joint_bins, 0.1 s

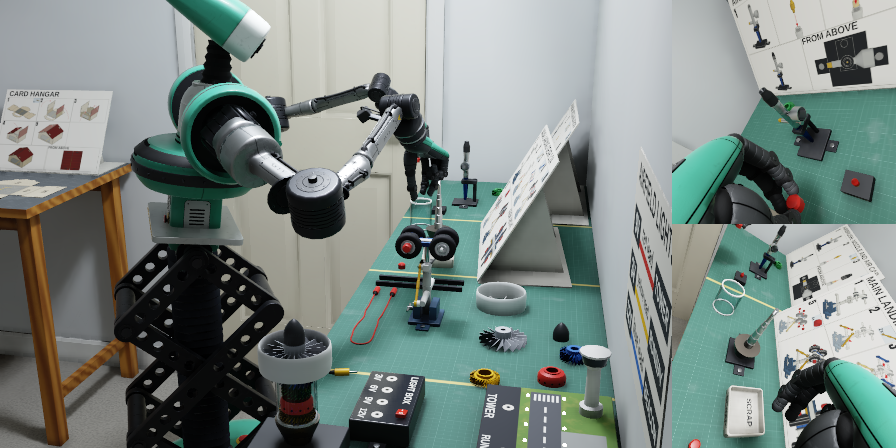R joints 50 67 -29 127 78 -76 13, 447 -197 181, -1 0 -100, 80 60 0, 33, tips 15 23 125, 24 71 125, 6 71 125, -10 40 66, -22 40 59. L joints 72 51 -55 100 44 -86 57, 602 261 154, 2 0 -100, -95 -32 -1, 6, tips 15 -37 124, 24 -62 126, 6 -53 124, -10 -42 58, -22 -41 53. Torso joints 235. Base. Camera -139 -1761 617, 24 93 -29, 97 -25 -2

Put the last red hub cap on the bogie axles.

122 129 127 128 131 134 117 89 128 128 128 128 128 128 128 128 128 128 128 128 128 128 128 128 135 133 139 139 128 118 0 128 128 128 128 128 128 128 128 128 128 128 128 128 128 128 128 128 128 128
